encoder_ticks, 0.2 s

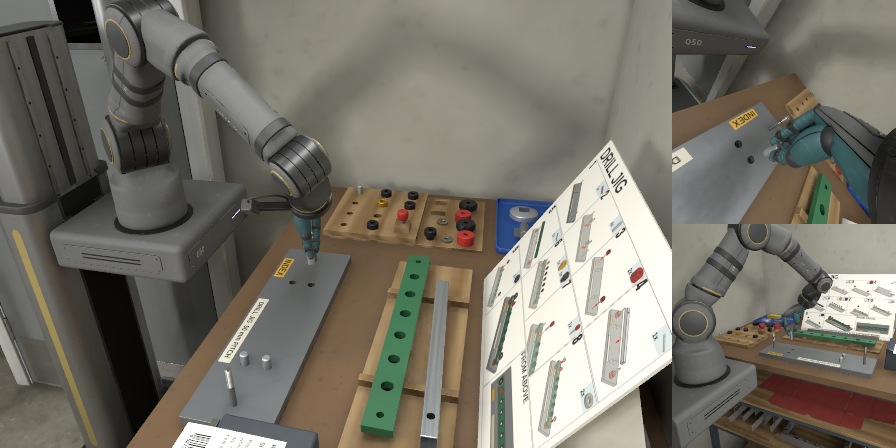R joints 41 31 18 96 21 77 -133, 414 -93 88, 0 0 -100, -17 99 0, 3, tips 12 30 105, 21 46 106, 5 46 105. Torso joints 519. Base. Camera 666 -793 534, -25 84 -48, 96 26 -4
2518,2405,2253,3135,2292,2929,539,3,12,30,105,21,46,106,5,46,105,519,0,0,2048

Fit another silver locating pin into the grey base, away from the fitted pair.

2519,2439,2245,3148,2290,2881,526,0,16,40,103,19,40,104,5,43,104,519,0,0,2048
